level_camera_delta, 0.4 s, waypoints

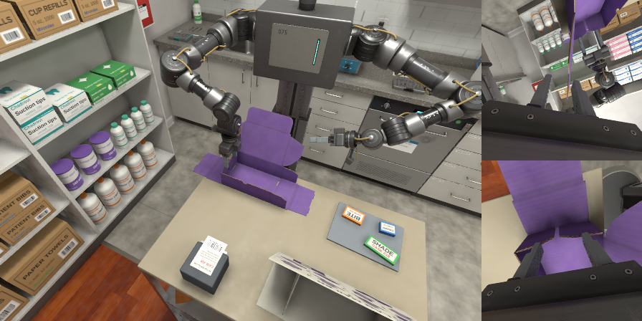R -37 811 787, 0 100 2, 45 -2 89, 68. L 305 686 778, -85 36 39, -53 -55 -65, 35. Base. Camera 895, 1 72 69, 100 -1 0

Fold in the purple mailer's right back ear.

R499512501500500500502 L531551473466548499500 B500500500
